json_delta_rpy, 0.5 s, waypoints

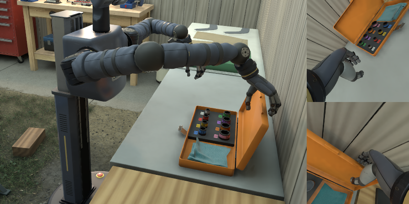R 721 -93 226, 0 0 -100, 100 7 0, 60, tips 15 9 124, 21 84 125, 4 84 125, -13 84 121, -27 87 109. L 395 300 159, 0 0 -100, -94 35 0, 30, tips 15 -25 124, 21 -69 125, 4 -69 125, -13 -70 122, -28 -72 110. Base. Camera 667 -1181 726, -27 86 -44, 94 32 5

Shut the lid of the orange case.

{"right": {"position": {"x": -58.0, "y": -4.9, "z": -8.3}, "rotation": {"roll": 0.6, "pitch": -11.2, "yaw": 0.0}, "thumb": {"thumb_x": 0.1, "thumb_y": 0.2, "thumb_z": -0.2}, "index": {"index_x": 0.0, "index_y": 0.2, "index_z": 0.0}, "middle": {"middle_x": 0.1, "middle_y": 0.2, "middle_z": -0.2}, "little": {"little_x": 0.1, "little_y": 0.0, "little_z": 0.0}}, "left": {"position": {"x": -0.3, "y": 0.1, "z": 0.1}, "thumb": {"thumb_x": 0.2, "thumb_y": -0.5, "thumb_z": 0.8}, "index": {"index_x": 0.0, "index_y": -0.2, "index_z": 0.0}, "middle": {"middle_x": 0.0, "middle_y": 0.1, "middle_z": 0.2}, "ring": {"ring_x": 0.0, "ring_y": -0.2, "ring_z": 0.0}, "little": {"little_x": 0.6, "little_y": 0.2, "little_z": 0.0}}}
